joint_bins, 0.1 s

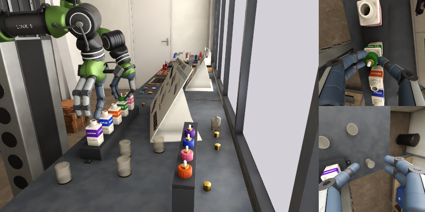R joints -12 -30 122 14 -89 102, 266 -214 182, 1 -43 -90, 0 -90 43, 52, tips 0 -35 145, 12 34 146, -12 34 146. L joints -31 -37 116 -11 -54 -156, 218 147 125, -21 4 -98, 96 -19 -21, 22, tips 0 20 145, 12 -18 146, -12 -20 147. Torso joints 819. Base. Camera 550 -711 377, -18 93 -32, 98 18 -2

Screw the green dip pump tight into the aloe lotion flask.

128 128 128 128 128 128 105 128 128 128 128 128 128 128 128 128 122 129 128 111 110 178 57 128 130 128 128 127 128 128 127 128 128 128 128 128
